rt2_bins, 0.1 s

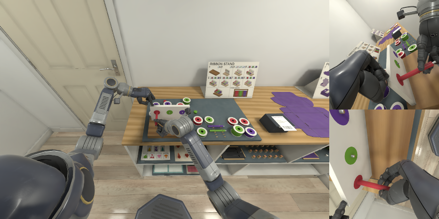R 486 163 125, 44 87 -21, 5 -26 -96, 5, tips 11 34 124, 24 55 124, 7 55 123, -9 41 58, -21 40 53. L 557 215 185, 16 -41 -90, -30 84 -44, 0, tips 21 -44 80, 17 -51 125, 6 -44 74, -10 -40 66, -22 -39 60. Base. Head 14 45. Camera 108 21 629, 68 17 -71, 25 -97 0

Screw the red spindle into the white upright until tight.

0 128 128 128 145 133 129 255 128 128 128 128 128 128 128 128 128 127 129 128 128 128 128 128 128 128 128 128 128 255 128 128 128 128 128 128 128 128 128 128 128 128 128 128 128 128 128 128 128 128
